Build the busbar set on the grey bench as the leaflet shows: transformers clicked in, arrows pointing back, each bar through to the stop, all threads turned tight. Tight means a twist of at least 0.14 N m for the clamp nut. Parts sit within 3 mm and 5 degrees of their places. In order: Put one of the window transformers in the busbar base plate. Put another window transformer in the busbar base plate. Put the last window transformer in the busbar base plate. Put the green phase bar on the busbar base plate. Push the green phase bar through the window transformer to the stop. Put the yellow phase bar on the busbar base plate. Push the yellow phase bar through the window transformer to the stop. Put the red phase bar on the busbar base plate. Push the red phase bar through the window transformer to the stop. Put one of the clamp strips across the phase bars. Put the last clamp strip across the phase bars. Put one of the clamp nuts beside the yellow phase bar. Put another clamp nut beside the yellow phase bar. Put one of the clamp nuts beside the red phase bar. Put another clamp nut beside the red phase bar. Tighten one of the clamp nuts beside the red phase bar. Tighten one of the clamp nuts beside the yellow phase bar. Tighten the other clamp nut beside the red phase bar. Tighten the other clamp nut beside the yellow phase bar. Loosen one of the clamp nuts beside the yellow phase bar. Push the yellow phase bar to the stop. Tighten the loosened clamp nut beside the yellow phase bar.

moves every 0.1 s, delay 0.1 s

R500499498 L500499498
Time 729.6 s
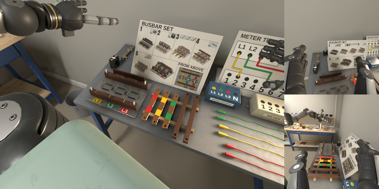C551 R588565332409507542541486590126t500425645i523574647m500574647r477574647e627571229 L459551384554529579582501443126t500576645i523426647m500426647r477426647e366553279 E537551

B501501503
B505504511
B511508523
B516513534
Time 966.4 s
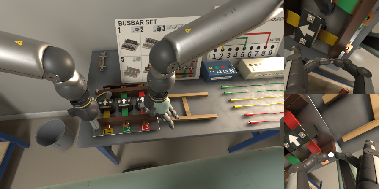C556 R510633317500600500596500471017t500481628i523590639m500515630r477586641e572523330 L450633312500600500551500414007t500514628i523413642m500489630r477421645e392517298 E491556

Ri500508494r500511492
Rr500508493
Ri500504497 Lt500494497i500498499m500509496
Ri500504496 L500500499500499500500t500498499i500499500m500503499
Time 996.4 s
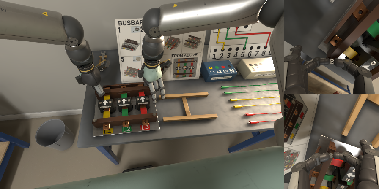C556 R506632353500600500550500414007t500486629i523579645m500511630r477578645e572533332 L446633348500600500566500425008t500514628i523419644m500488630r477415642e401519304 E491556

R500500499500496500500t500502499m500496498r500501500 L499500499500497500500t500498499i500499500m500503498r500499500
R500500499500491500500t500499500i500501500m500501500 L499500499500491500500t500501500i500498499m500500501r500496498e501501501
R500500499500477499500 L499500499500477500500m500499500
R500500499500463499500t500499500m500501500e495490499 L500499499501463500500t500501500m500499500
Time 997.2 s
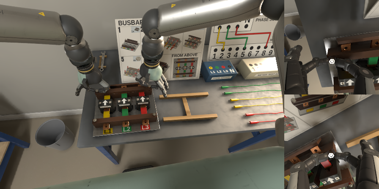C556 R506632353501600500598499481014t500483628i523580645m500514631r477579645e570529332 L446633348500600500600500500013t500517629i523418643m500486631r477413641e397523304 E491556

R501499500501441501500t500499500i500507496m500501500r500508496 L500499499500440501500
R501498500501441500500t500501500i500515491r500514492 L501499499500440500500i500495497r500496497
R500499499500441500500i500516490r500514492 L501499499500442500500i500490494r500492494e498511502
R499499499500445500500i500514490r500512491 L500499499500445500500i500486492r500490493
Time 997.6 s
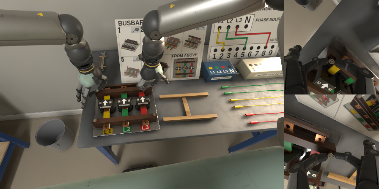C556 R507632353500600501577499564016t500482628i523590639m500515631r477589639e568523330 L446633348500600500563500577014t500517628i523416642m500485631r477411640e394530304 E491556

R500499500500465500500i500509493r500509493 L501500499500465500500i500488492r500491493
Ri500505496r500504497 L501500499500488500500
R501500499500498501500i500504497r500503498 L501499499i500495496m500499500r500496496
Rr500504497 Li500495496r500496497
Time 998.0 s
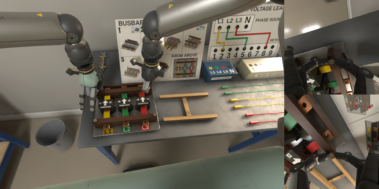C556 R507632354500600500544500590015t500483628i523600631m500515631r477598633e566520330 L446634348500600500526500597015t500517628i523403633m500485631r477402633e393533304 E491556

Rr500504496
R500499499i500502498 Li500498498r500498499
Li500499499
hold
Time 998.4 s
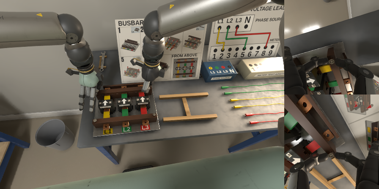C556 R506632353499600500544500590015t500483628i523601631m500515631r477602630e567520330 L446634348500600500527500596016t500517628i523398630m500484631r477398629e393532304 E491556

R500499499i500503497 L501498499r500499499
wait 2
R500499499
hold
Rt500503501i500502498m500496500 Lt500497501m500504500r500499499
R500499499500501500500t500505501m500495500 L500500499500501501500t500495501m500505500
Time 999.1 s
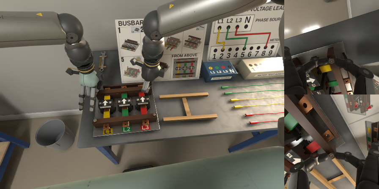C556 R506632353500600500544500590015t500483628i523601631m500515631r477602629e566520330 L446633348500600500527500596015t500517628i523398629m500484631r477398630e393532304 E491556

R500499499500503499500t500505500m500495500 L500500498500503501500m500505500
R501499499500504499500t500499500m500495500 L501499499500504500500t500498500m500500499
R501500499500506500500t500502498i500502498m500496497r500499501 L500499499500506500500t500498498i500501501m500505497r500499499
R501500499500509500500t500505496i500499501m500491494r500496504 L500500499500509500500t500495496i500505504m500510494r500502502
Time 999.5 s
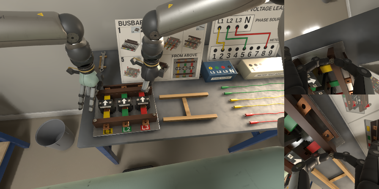C556 R506632354500600500549500587009t500484629i523600632m500511631r477602629e566521330 L446633348500600500533500595010t500515630i523398629m500487631r477399631e394532304 E491556

R501500499500516500500t500509495i500496503m500488492r500494505e499503501 L501500499500516500500t500493495i500506505m500514493r500506505
R500500499500525500500i500494505r500494505 L500499499500525500500i500506505m500512493r500507506
R500499498500536500500i500493505m500488493r500494505 L500499499500536499500t500493496i500506505m500513493r500508506
R500499498500548500500i500493505m500487493r500494505 L500499499500548499500i500506505e505490500
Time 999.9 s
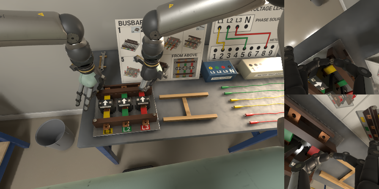C556 R506632353500600500572500569008t500486629i523595636m500511630r477597634e567521330 L446633348500600500558500581008t500514629i523404634m500488630r477405636e394531304 E491556

R500500498500556500500r500493505 L500499499500556500500i500507505r500504502
R500500498500558500500i500495503m500487492 L500499499501558500500i500505503
R500500498500560500500e503512503 L500499499500559499500e508487500
R500500498500559500500i500496502r500496502 L500499499500558499500i500503502r500497498
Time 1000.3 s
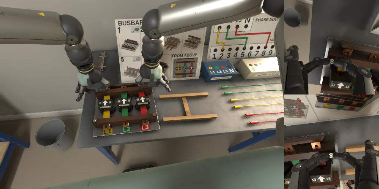C556 R506632353500600500600500494008t500486629i523588640m500511631r477589640e570527331 L446633348500600500599500512008t500514629i523411640m500488630r477415642e396526304 E491556

R499500498500559500500i500496502r500495503 L500499499500559500500i500505503
R499499499499559500500i500496502r500495503 L500500499500559500500
R499499499499546500500i500495502r500495502 L500500499500545500500
R500500499500523500500 L500499499500523499500
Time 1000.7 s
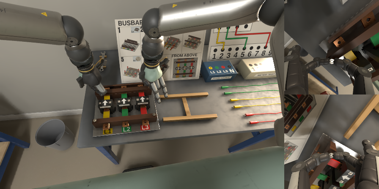C556 R506632353500600500560500420007t500486628i523583643m500511631r477584642e571532332 L446633348500600500574500433008t500514629i523416643m500488630r477414642e399520304 E491556

Ri500496502r500497501 Li500502501
Ri500497501r500496502
hold
R500500499500498500500t500504498i500499500m500493496r500499500 L500500499500498500500t500496498m500506497r500498499
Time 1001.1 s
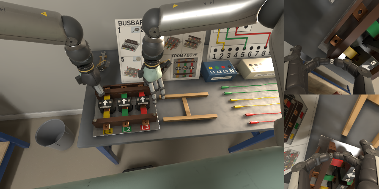C556 R506632353500600500550500414007t500486628i523578645m500511631r477579644e572534332 L446633348501600500566500425008t500514629i523417643m500488630r477414642e400519303 E491556

R500500499500495500500t500501500i500502499m500499500r500502499 L500500499501495501500t500501500i500499500m500501500r500499500
R499500499500485500500t500499500m500501500 L499500499501485501500m500499500
R500500499500470500500r500502499e495491499 L500500499500470500500t500501500
R500500499501457500500t500498500m500501500 L500500499500457500500t500501500m500499500e497509502
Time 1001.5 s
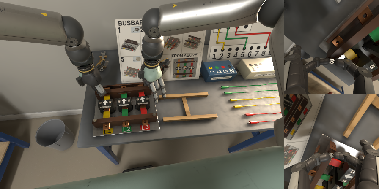C556 R506632353500600500564500423009t500486628i523579644m500512631r477580644e572533332 L445633348500600500578501437010t500515629i523416643m500487631r477415642e400520304 E491556

R500500499501448500500t500498500m500501500 L500499499500448500500t500501500i500499499m500499500r500498499
R500500499500442500500t500496500m500502499 L500499499500442500500t500502500m500498500
R500499500500440500500m500502499 L500499499500440500500t500502500
R500499500501441500500t500498500 L500499499500441501500
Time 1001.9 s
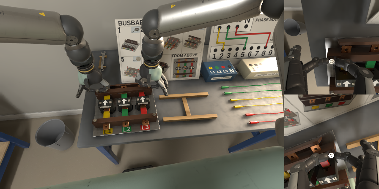C556 R506632353500600500600500503015t500482628i523579644m500515630r477581644e569527331 L446633348500600500598500522014t500517629i523416643m500485631r477413642e396526304 E491556

R501499500501441500500t500501500i500506497r500505497 L500499499500441501500i500493496r500494496
R501499499501441500500t500501500i500512494r500512493e492486497 L501499498500441500500i500489493r500493495e497511501
R500499499500441501500i500514492r500513492 L501499498500441500500t500499500
R500499499500454500500i500513491r500511493 L500499499500454501500i500494495r500495496
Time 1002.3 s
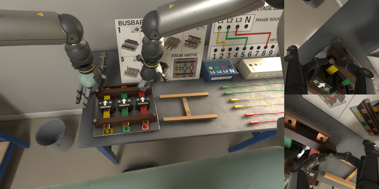C556 R506632353500600500560500580015t500483628i523590639m500515630r477591638e566521330 L446633348500600500544500590015t500518629i523406637m500485631r477409638e394531304 E491556

R500499500500478500500t500500501i500511491r500509494 L500500499500478501500i500495496r500490492
Ri500509493r500507494 L501499499500494500500i500496496r500490492
Ri500505496r500506495 Li500495496
Ri500503498 Lr500496496
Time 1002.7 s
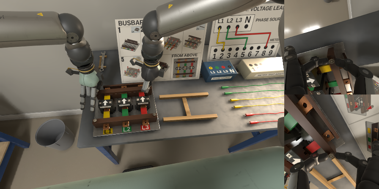C556 R506632354500600500544500590015t500482629i523601630m500516630r477599632e566520329 L446633347500600500525500597014t500517629i523404635m500485631r477401632e394532304 E491556

Rt500504500m500497501 Lt500497500i500494494m500504500r500498498
R501499498500501500500t500505500m500495501 L500500499500501500500t500495500m500505500
R501499499500502500500t500505500m500495500 L501500499500503500500m500505500
R501499499501504500500t500499500m500494500 L501499499500504500500t500500499m500502499
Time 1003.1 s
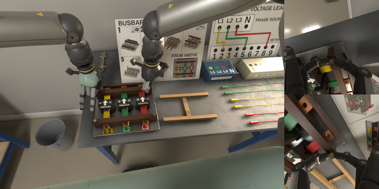C556 R506632353500600500545500589010t500485629i523603629m500513631r477603629e566520330 L446633348500600500527500596010t500515629i523402633m500487631r477400632e394532304 E491556

R501500499500506500500t500501498m500497498r500499501 L500499499500506500500t500498498i500498498m500507496r500499499
R501500499500509500500t500505496i500497503m500492495r500495504 L500500499500509500500t500494496i500501501m500511493r500502502
R500500499500516500500t500508495i500494505m500488492r500494505 L500500499500516500500t500493496i500504503m500512493r500505504
R500500499500525500500t500508495i500492506r500494505 L501499499501524500500t500492496i500505504m500512493r500507505
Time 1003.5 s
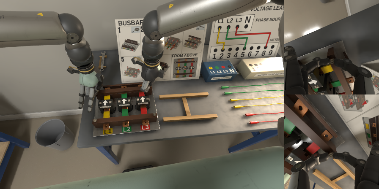C556 R506632353500600500555500584008t500485629i523601630m500511631r477600631e566521330 L446633347500600499538501593008t500514628i523404635m500488630r477402633e394532304 E491556

R500499499500537500500t500509496i500494505m500487493r500494505 L501499499501536500500i500505504r500506505e506491501
R500499498500549500500i500494505r500494505 L500499499500549500500i500505504m500513493r500506504
R500499498500556500500t500508496i500493505r500493505e504512503 L500499500500557499500r500506504
R500500498500558500500i500495504m500487492r500493504 L500500500500559499500
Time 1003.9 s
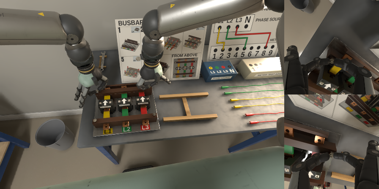C556 R506632353500600500597500526007t500486629i523592638m500511631r477592638e569525331 L446633348500600500590500544007t500514628i523411640m500488630r477411640e395527304 E491556

R500500498500559500500 L500500499500559500500r500504502
R500500498499560500500i500497502r500494503 L500500499500559500500e512486502
R500500499499559500500i500498501r500493504 L500500499500559500500r500503502
R500500498500559500500e502510502 L500500499500559500500r500504502
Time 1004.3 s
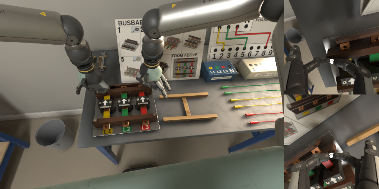C556 R506632353500600500582500442007t500486629i523588641m500511631r477584642e571531332 L446633348500600500591500459007t500514628i523413641m500489630r477415642e399521304 E491556

R500500498500547500500i500498501r500494503 L500500499500546499500
R500500499500522500500i500497502 L500500499500522499500r500501501
L500500499500506500500r500502501
Lr500501500
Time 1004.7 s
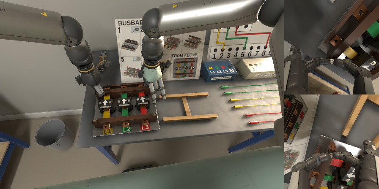C556 R506632353500600500550500414007t500486629i523586642m500511631r477579645e572533332 L446633348500600500566500425007t500514628i523413641m500489630r477417644e400519303 E491556

Lr500499499
R500500499500498500500t500504498i500500499m500493496 L500500499500498500500t500496498i500499500m500507497r500498499
R500500499500495500500t500499500i500501500m500499500 L500500499500495500500t500500501m500501500r500499500
R500500499500485500500m500501500 L500500499500485500500t500501500m500499500
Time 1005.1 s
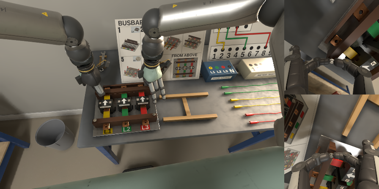C556 R506632353500600500552500415007t500486629i523584643m500511631r477578645e572533332 L446633348500600500568500426007t500514628i523413641m500489630r477417643e401519304 E491556

R500500499500470500500t500499500 L500500499500470500500t500501500i500500501
R500500499500457500500t500499500m500501500 L499500499500457500500t500501499i500502501m500499499
R500500499500447500500t500498500m500501500 L500500499500447501500t500502500i500501500
R500499499501443500500t500496500m500503500e493487498 L500500499500443501500t500503500m500498500
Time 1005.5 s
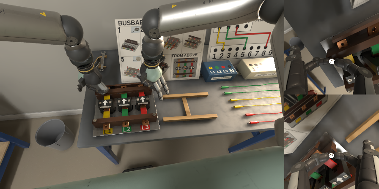C556 R506632353500600500587500450011t500485629i523586642m500513631r477578645e571531332 L446633348500600500595500468011t500516629i523414642m500487630r477418644e398522304 E491556

R500499500501441500500 L500499499500441501500m500498500
R500499500501441500500m500502499 L500499499500441500500e495511501
R501499500500440500500t500501500i500506496r500509495 L500499499501440500500t500499500i500494496r500493496
R501499499500441500500t500501500i500507495r500514492 L501499498500441501500t500499500i500489493r500487491
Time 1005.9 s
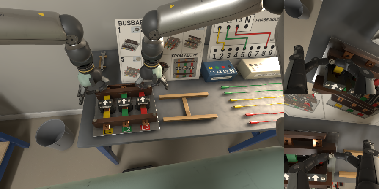C556 R506632353501600500594499535017t500481628i523586642m500516631r477579645e569525331 L446634348500600500585500552015t500518629i523418644m500485630r477418644e396527304 E491556

R500499500501441501500i500513490r500514492 L501499498500441501500i500483488r500487491
R500499500500454501500i500511491r500513491e493489497 L501499499500454501500i500486490r500488491
R500499499500478500500i500509493r500511492 L501499499500478500500i500493495r500491493
Ri500505496r500508493 Li500496497r500494495
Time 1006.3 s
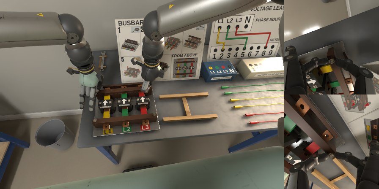C556 R506632354500600500546500589016t500482628i523598633m500516630r477596635e566520330 L446634347500600500528500596015t500517629i523405636m500484630r477402634e394532304 E491556

Li500496496
Ri500501499r500501499 Li500496496r500498498
Rt500503500m500497500r500503497 Lt500497500i500495495m500503500
R501499499500501500500t500505500m500495500 L500499499500501500500t500495500m500505500
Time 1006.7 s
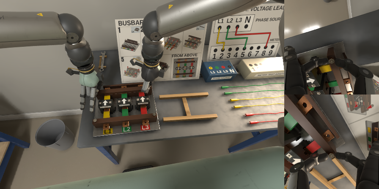C556 R506632353500600500544500590016t500482628i523601631m500516630r477599632e566520329 L446633348500600500526500596015t500517628i523403634m500484630r477398630e393533304 E491556

R501499499500503500500 L500500498500502500500
R501499499500504500500t500499500m500495500 L500500499500504500500t500501500m500501500
R501500500500506500500t500500499m500498499 L500500499500506500500t500499498i500496497m500505497r500502502
R500500500500509500500t500503498i500499500m500494496r500502499 L500500499500509500500t500495496i500499500m500509494r500506505
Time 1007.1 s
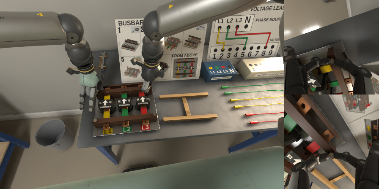C556 R506632353500600500548500588010t500484629i523601631m500512631r477599632e566520330 L446633348500600500531500595010t500515629i523402633m500487631r477398629e393533304 E491556

R500500499500516500500t500507496i500496503m500490493r500498501 L500499499500516500500t500493496i500504503m500512493
R500499499500525500500t500508495i500494505m500489493r500495504 L500499499500525500500i500507506r500506505
R500499498500537500500t500507497i500494504m500490495r500494505 L500499499501536500500t500493497i500507505r500506505e506491501
R500499498500548500500i500496503r500494505 L500499499500548499500i500504503m500512494r500507505
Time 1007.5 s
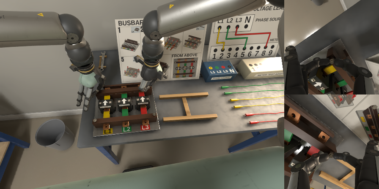C556 R506632353500600500578500563009t500485628i523593637m500511630r477596635e567523330 L446634347500600500564500577008t500514628i523408638m500488630r477405635e394530304 E491556

R500499498500556500500t500508496i500497502m500488493r500493505 L500499500500557499500t500492496i500503502r500507505
R500500499499559500500r500495503 L500499500500559500500i500504502r500506504
R500500498499560500500t500508496m500487493e503513503 L500500500501560500500i500502501r500506503e510486501
R500500498500560500500i500501499r500497502 L500500500500560499500i500503502r500504502
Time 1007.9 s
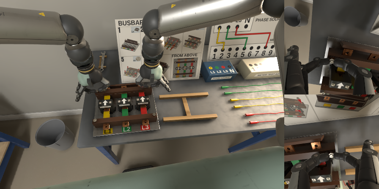C556 R506632353500600500600500493008t500486628i523588641m500512630r477589640e570527331 L446633348500600500599500513008t500514628i523412640m500488630r477412640e396527304 E491556

R500500498500559500500r500495503 L500500499500559499500i500505503r500503502
R500500498499560500500 L500500499500559500500i500504502r500505502
R500500499499545500500 L500500499500545500500
R500500499500522499500 L500500499500523500500i500501501r500502501
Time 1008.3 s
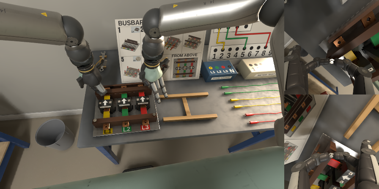C556 R506632353500600500559500420008t500486629i523585643m500511631r477584643e572533332 L446633348500600500574500433008t500514628i523416643m500488630r477418643e400520304 E491556

Li500503501r500503501
Rm500487492r500498501 Li500502501
Li500500499
R500500499500498501500t500504498i500502499m500493496r500499500 L500500499500498500500t500496498i500498499m500506497r500499500
